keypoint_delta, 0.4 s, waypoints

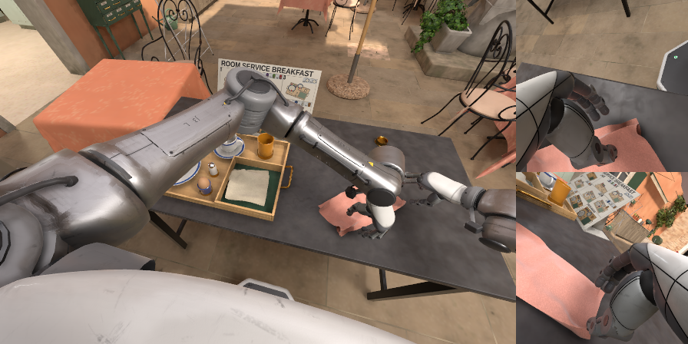R 500 590 329, -15 95 26, -50 -30 81, 45, tips 14 20 134, 26 81 135, 7 82 135, -11 44 71. L 304 591 231, -16 96 24, -57 -29 77, 45, tips 14 -20 134, 26 -82 136, 7 -82 135, -11 -44 71. Base. Head 14 54. Camera 1478, 0 81 58, 100 0 0

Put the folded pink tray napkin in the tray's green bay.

R495449542527498477492521438t500500500i500500500m500499500r500500499 L475450533495520445540498475t500500500i500500500m500500500r500499500 B500500500
